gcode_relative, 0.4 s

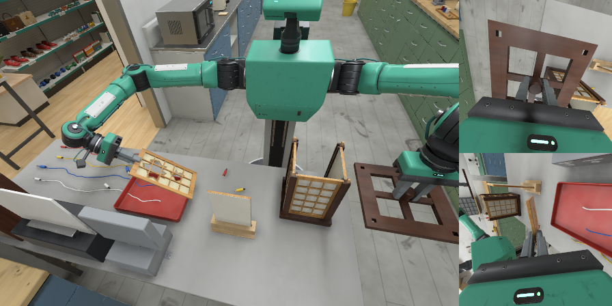R 526 -502 250, -9 79 -61, 21 -58 -79, 6. L 593 301 343, 1 0 -100, 0 -100 0, 27. Base. Camera 949 -17 819, -65 -20 -73, -21 97 -8

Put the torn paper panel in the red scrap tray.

T1 G91 G1 X-3.7 Y-66.7 Z-60.7 A4.6 B5.5 C-9.3 S0.0
T2 G91 G1 X0.0 Y-0.3 Z0.0 A0.0 B0.0 C0.0 S0.0
